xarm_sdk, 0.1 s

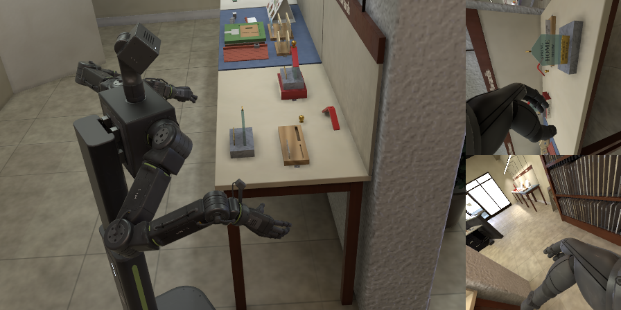R 234 -516 312, 79 39 -47, 27 -91 -30, 81, tips 13 -10 103, 18 89 104, 3 90 105, -11 90 102, -24 88 86. L 442 487 207, 49 57 -66, -77 63 -3, 32, tips 12 -17 105, 20 -62 105, 6 -61 106, -8 -33 55, -18 -33 50. Base. Camera -362 -1412 1246, 39 74 -55, 86 -51 -7
right.set_servo_cartesian([234.0, -515.7, 311.9, -147.4, -56.0, -11.3])
right.set_gripper_position(850)
right.move_thumb(12.5, -10.4, 103.3)
right.move_index(17.8, 89.0, 104.3)
right.move_middle(3.3, 89.6, 105.3)
right.move_ring(-10.6, 89.9, 102.2)
right.move_little(-23.6, 87.9, 85.7)
left.set_servo_cartesian([441.7, 487.0, 207.2, -177.2, 48.6, -127.0])
left.set_gripper_position(335)
left.move_thumb(12.4, -17.1, 104.6)
left.move_index(19.9, -61.5, 105.3)
left.move_middle(5.6, -61.5, 105.8)
left.move_ring(-8.1, -33.4, 55.3)
left.move_little(-18.2, -33.3, 50.1)
base.move(0.0, 0.0, 0.0)

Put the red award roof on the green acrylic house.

right.set_servo_cartesian([233.1, -512.2, 313.6, -147.8, -56.0, -10.9])
left.set_servo_cartesian([440.9, 490.3, 205.9, -176.9, 48.5, -126.8])
left.set_gripper_position(334)
left.move_thumb(12.6, -17.0, 104.6)
left.move_index(19.9, -61.6, 105.3)
left.move_middle(5.5, -61.5, 105.8)
left.move_ring(-8.1, -33.4, 54.9)
left.move_little(-18.1, -33.3, 50.2)
base.move(-1.6, 16.4, -1.5)
